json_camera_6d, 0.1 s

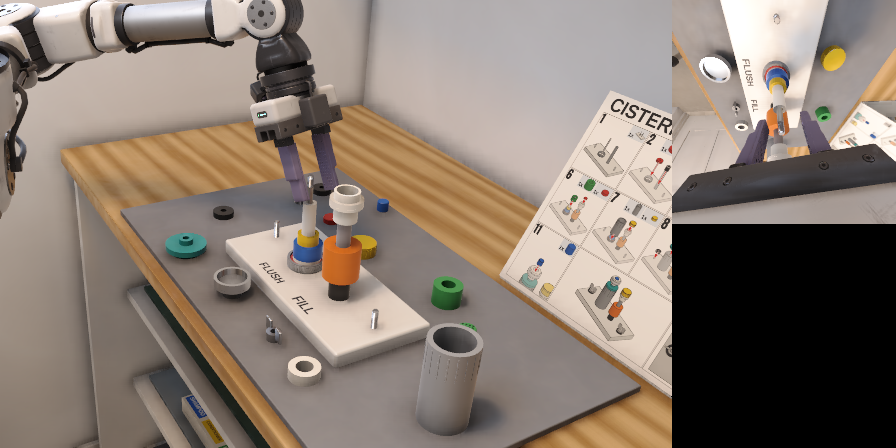R -27 -49 1032, 24 95 19, 68 -30 67, 45. Base. Camera 595, 7 -88 -47
{"arm": {"position": [-0.027, -0.049, 1.032], "rotation": [-0.693, 0.026, 0.721, 0.681, -0.304, 0.666], "gripper": 0.045}, "base": [0.000, 0.000, 0.000]}

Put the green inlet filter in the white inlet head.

{"arm": {"position": [0.000, -0.080, 1.000], "rotation": [-0.703, -0.018, 0.711, 0.681, -0.305, 0.666], "gripper": 0.045}, "base": [0.000, 0.000, 0.000]}
